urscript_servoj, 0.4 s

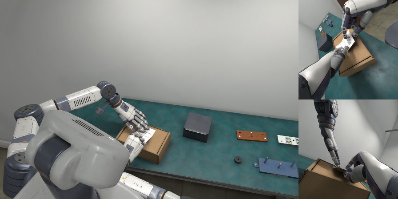R joints 37 -3 -90 86 -54 -94 97, 506 139 104, 81 1 -58, 58 -13 81, 0, tips 15 37 124, 17 58 125, 7 44 63, -10 42 57, -22 41 51. L joints 59 49 -66 84 92 -68 -58, 568 247 73, 5 16 -99, -12 98 15, 31, tips 55 -103 75, 27 -144 96, 5 -156 99, -18 -145 98, -40 -123 85. Torso joints 718. Camera -83 -240 1028, 63 34 -70, 45 -89 -3
servoj([0.6498, -0.0584, -1.5746, 1.5077, -0.9421, -1.6365, 1.6885]) # right
rq_move(255) # right
set_thumb([0.015, 0.037, 0.124]) # right
set_index([0.017, 0.058, 0.125]) # right
set_middle([0.007, 0.044, 0.063]) # right
set_ring([-0.010, 0.042, 0.057]) # right
set_little([-0.022, 0.041, 0.051]) # right
servoj([1.0318, 0.8546, -1.1585, 1.4608, 1.6060, -1.1809, -1.0150]) # left
rq_move(171) # left
set_thumb([0.055, -0.103, 0.075]) # left
set_index([0.027, -0.144, 0.096]) # left
set_middle([0.005, -0.156, 0.099]) # left
set_ring([-0.018, -0.145, 0.098]) # left
set_little([-0.040, -0.123, 0.085]) # left
set_torso([0.718])

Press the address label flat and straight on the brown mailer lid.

servoj([0.6408, -0.0569, -1.5810, 1.5238, -0.9512, -1.6499, 1.6805]) # right
rq_move(232) # right
set_thumb([0.015, 0.028, 0.125]) # right
set_index([0.016, 0.062, 0.125]) # right
set_middle([0.007, 0.043, 0.070]) # right
set_ring([-0.010, 0.041, 0.063]) # right
set_little([-0.022, 0.040, 0.057]) # right
servoj([1.0384, 0.8467, -1.1711, 1.4588, 1.5858, -1.1909, -0.9993]) # left
rq_move(179) # left
set_index([0.027, -0.143, 0.097]) # left
set_middle([0.004, -0.150, 0.105]) # left
set_ring([-0.018, -0.145, 0.097]) # left
set_little([-0.040, -0.122, 0.085]) # left
